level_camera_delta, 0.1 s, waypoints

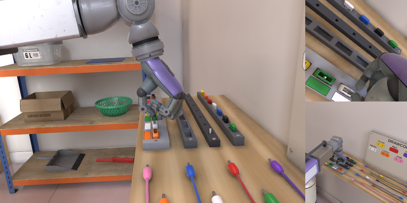R -6 180 482, -39 92 0, 92 39 -7, 0, tips 18 38 103, 19 59 104, 6 36 86, -9 31 78, -18 32 70. Base. Camera 212, -1 28 96, 100 5 0

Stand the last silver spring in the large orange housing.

R506495482501502499500t500499500i500500500m500499500r500500500l501500499 B499500500
